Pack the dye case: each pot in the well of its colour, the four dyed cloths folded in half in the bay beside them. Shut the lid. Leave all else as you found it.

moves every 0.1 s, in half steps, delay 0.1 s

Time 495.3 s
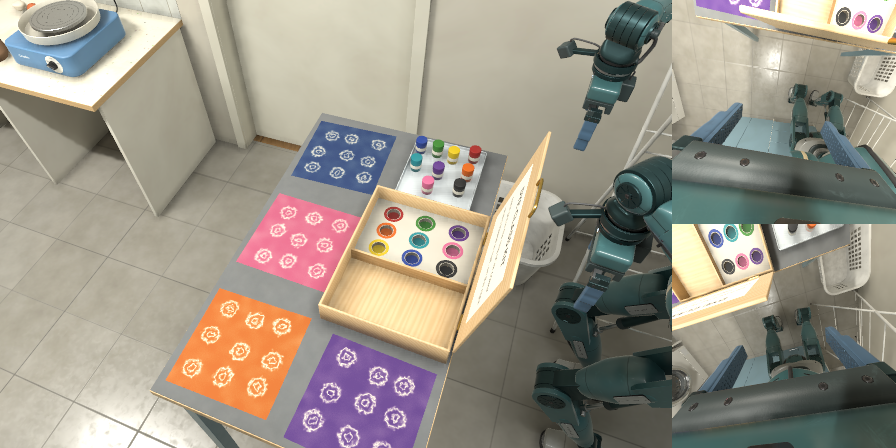C553 R614673439499600499545501589110e668636489 L594677358499600501545500589110e628645295

hold
B500501500
B500504501
B500508501
B499511501
B499515502
B499519503
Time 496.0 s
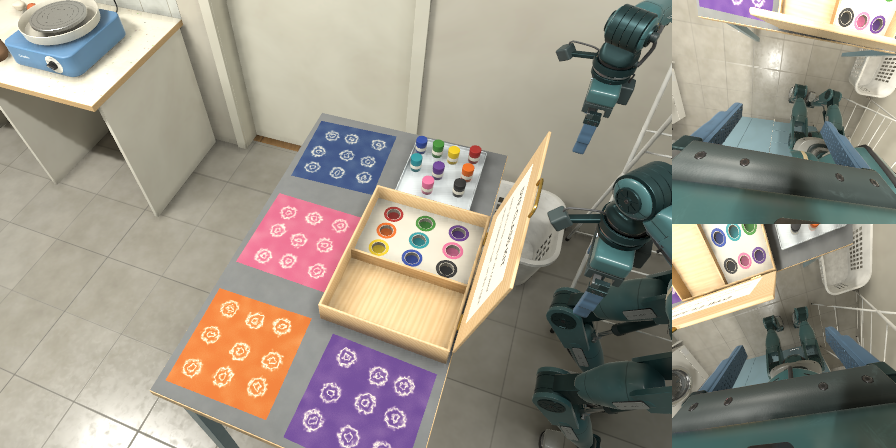C553 R613673436499600499545501589110e667636486 L592677355499600501544500590110e627645293

B499522503
B499525503
B499528504
B498531504
B498533504
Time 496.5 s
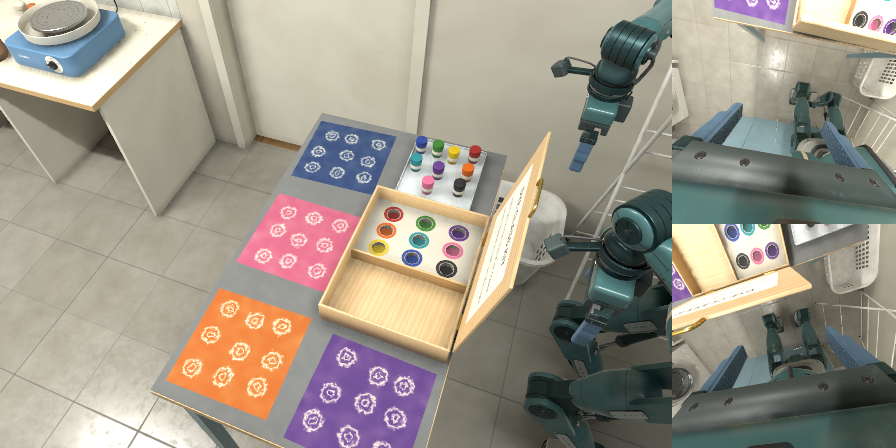C553 R608673424499600499544501590110e661636475 L588677343499600501543500590110e623645280

B498534505
B499536505
B499537505
B498538505
B498539505
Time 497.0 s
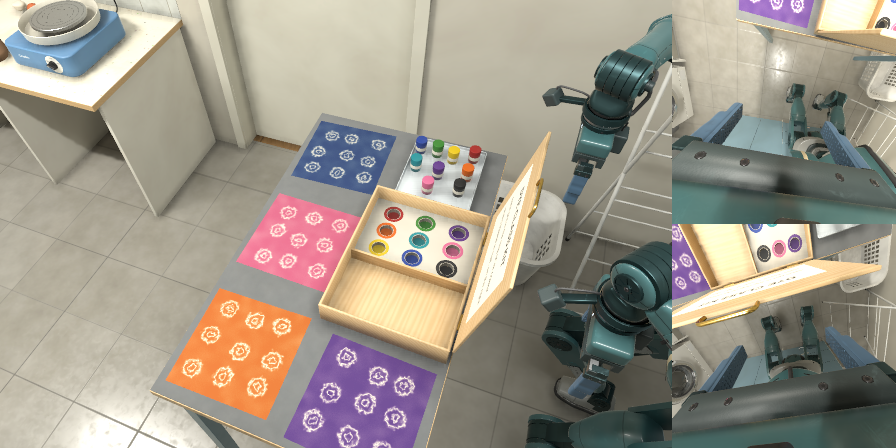C553 R599673405499600499542501591110e652636457 L581677323499600501542500591110e618645262

B498539505
B498538506
B498538506
B498537505
B498535504
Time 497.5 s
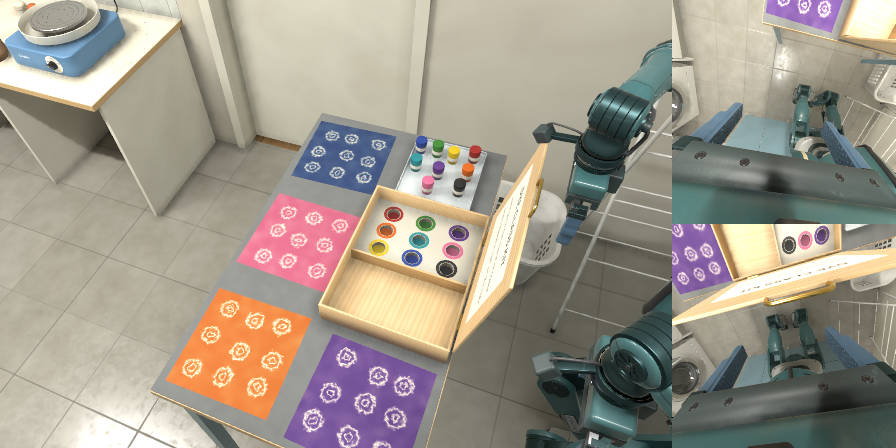C553 R591673384499600499540501592110e642636437 L575677302499600501540500592110e612645241

B498532504
B499531504
B499529504
B499525504
B499522503
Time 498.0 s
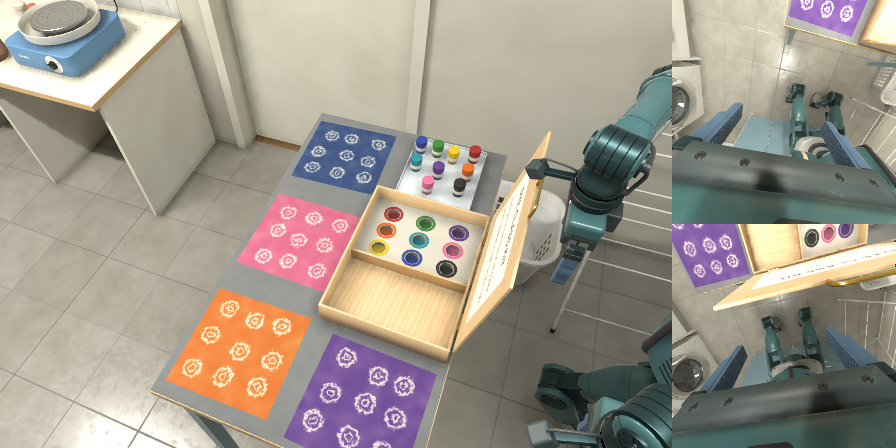C553 R584673366499600500539501592110e635636420 L569677284499600501538500592110e608645224

B499519502
B499516502
B499512502
B500509501
B500505501
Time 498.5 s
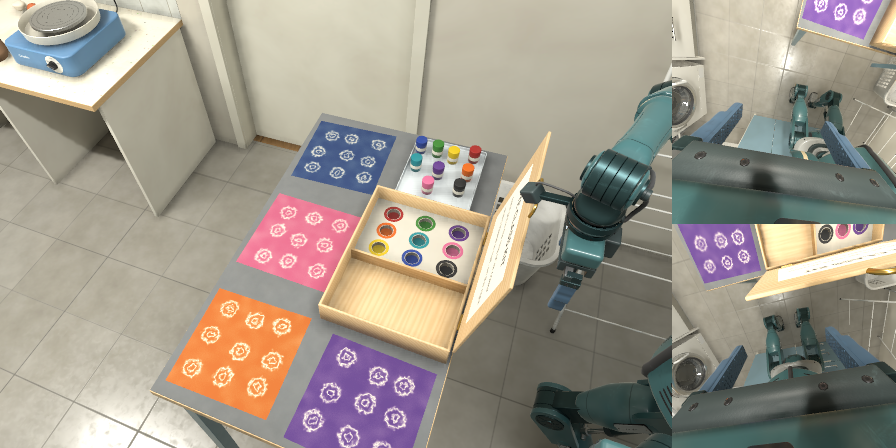C553 R580673356499600500538501593110e631636410 L566677273499600501538500593110e606645214

B500502500
B501503500
B502508500
B504513500
B505517500
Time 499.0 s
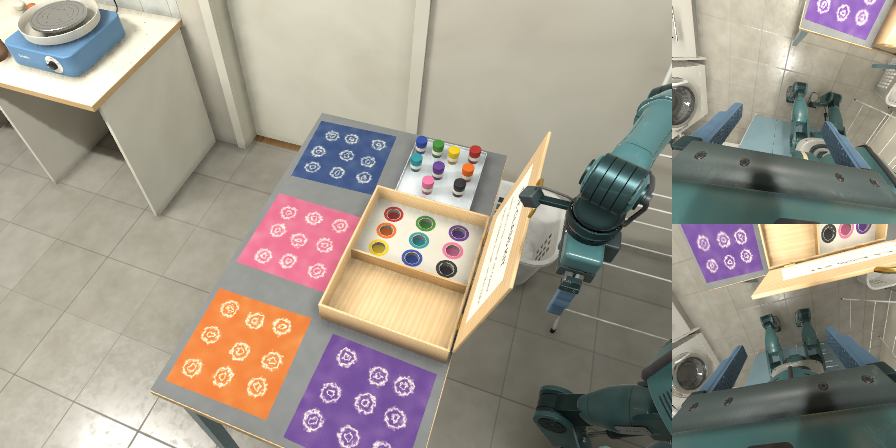C553 R579673354499600499538501593110e629636408 L565677272499600500537500593110e604645212

B506520501
B507524501
B508527500
B509530500
B510533500
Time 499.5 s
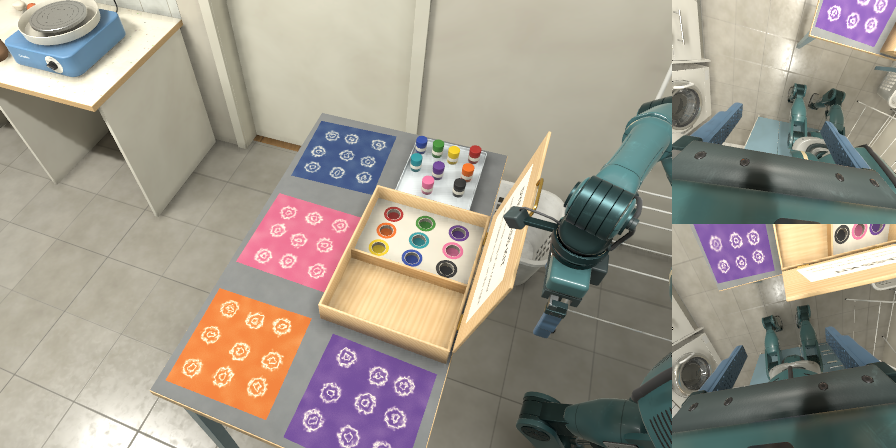C553 R572673344499600499537501593110e622636398 L558677262499600501537500593110e597645202

B510535501
B511536501
B511537500
B512538500
B511538500
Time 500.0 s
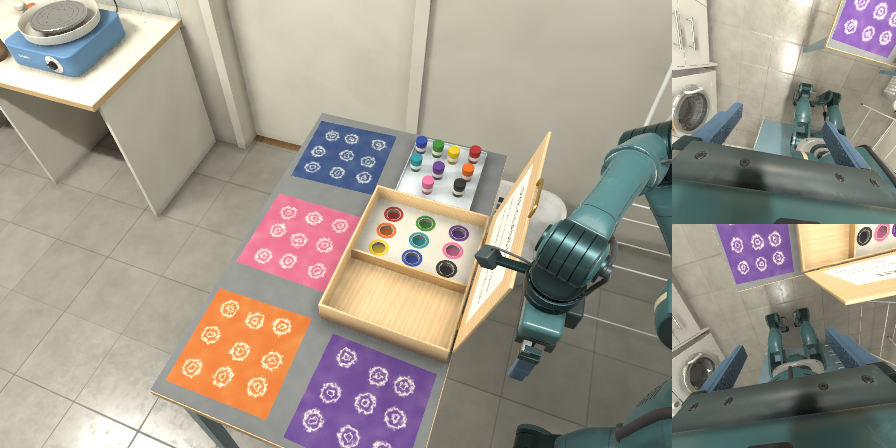C553 R559673329499600499537501593110e609636383 L545677246499600501537500593110e585645186

B511537501
B511536501
B511535500
B510533500
B509530500
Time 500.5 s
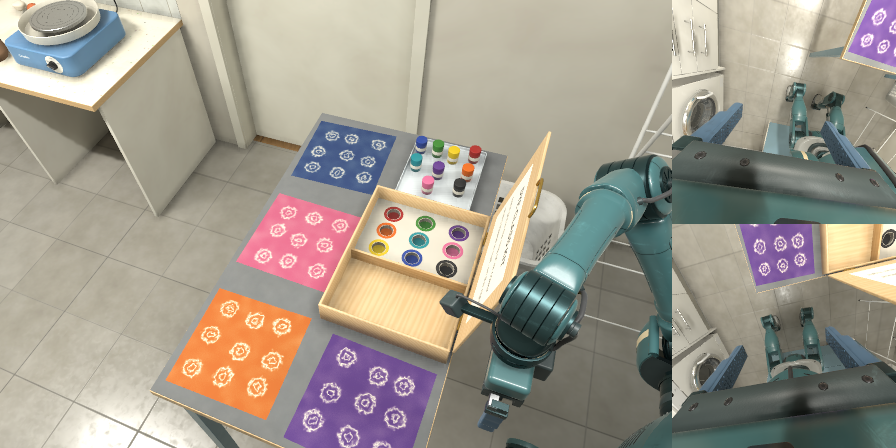C553 R546673312499600499537501593110e596636366 L532677229499600501537500593110e572645170

B508527501
B507525500
B506521500
B505517500
B504513501
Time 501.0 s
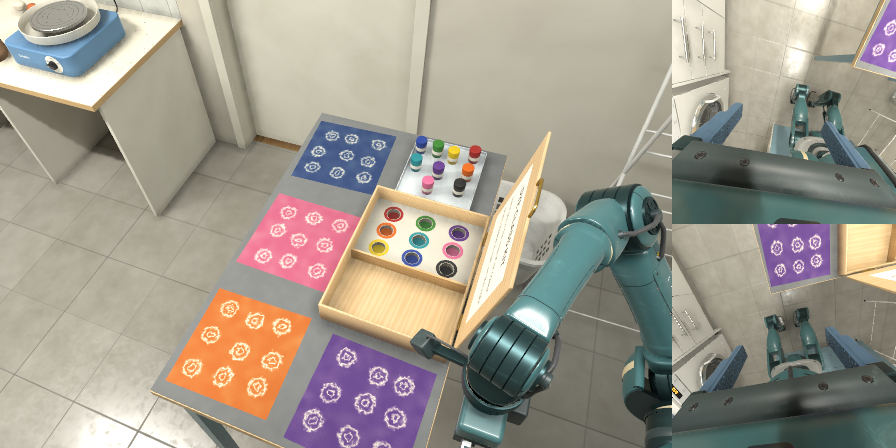C553 R536673300499600500537501593110e587636354 L523677217499600501537500593110e563645158

B503509500
hold
B501502498
B500504494
B500509487
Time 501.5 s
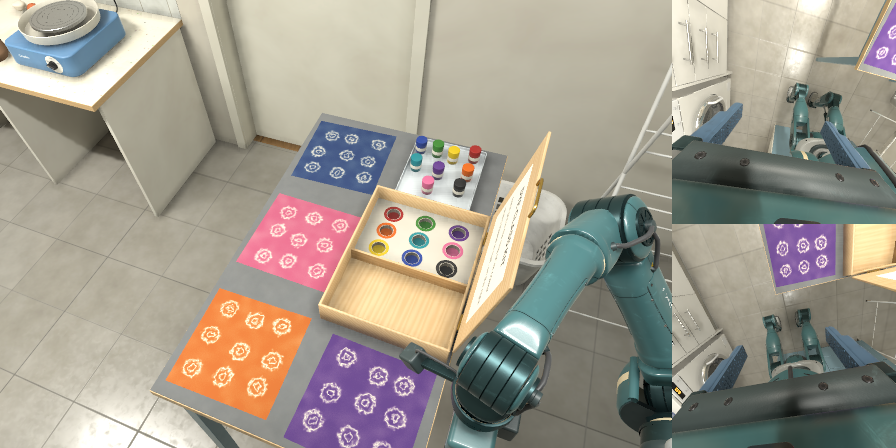C553 R534673297499600499537501593110e584636351 L520677214499600501537500593110e560645155

B500513480
B500517474
B501521468
B501524462
B501527458
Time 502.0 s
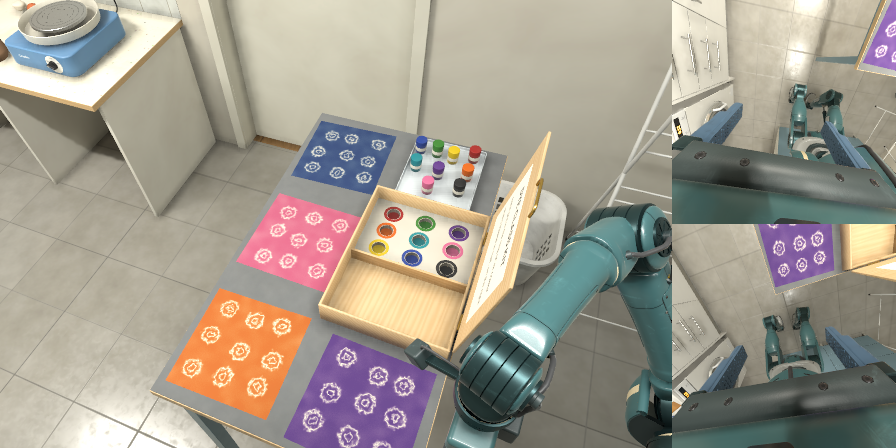C553 R534673297499600499545501589110e588636346 L514677215499600501545500590110e548645153

B501530453
B502533449
B502535446
B502536444
B502537442
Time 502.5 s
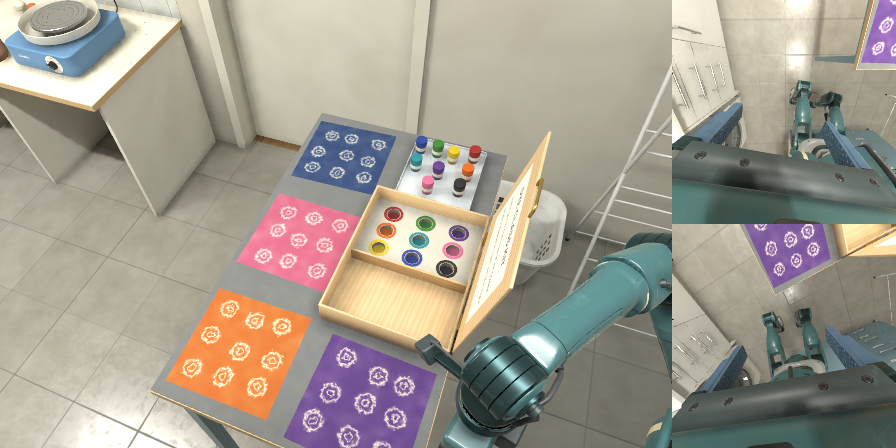C553 R534673295499600500560501580110e597636335 L500677219499600501560500580110e522645151

B502538440
B502538441
B502537441
B502537441
B502536444
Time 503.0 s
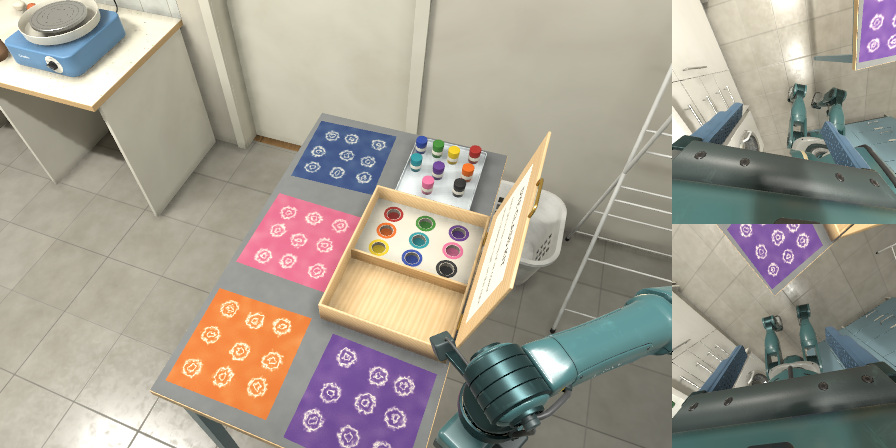C553 R535673294499600500576501565110e604636318 L484677227500600501576500565110e491645156

B502534446
B501532450
B501529454
B501527458
B501523464
